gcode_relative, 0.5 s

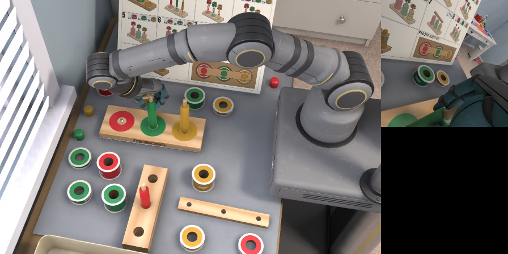R 493 25 893, 0 0 -100, -83 -55 0, 16, tips 12 24 104, 20 52 105, 5 53 105. Base. Camera 296 720 1848, 8 -56 -83, -99 -16 2

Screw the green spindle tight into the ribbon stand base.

G91 G1 X0.3 Y-0.1 Z1.0 A0.3 B0.0 C22.3 S29.4
M100 (thumb) 0.2 -8.6 0.7
M100 (index) -0.2 9.9 0.6
M100 (middle) 0.0 9.5 0.6
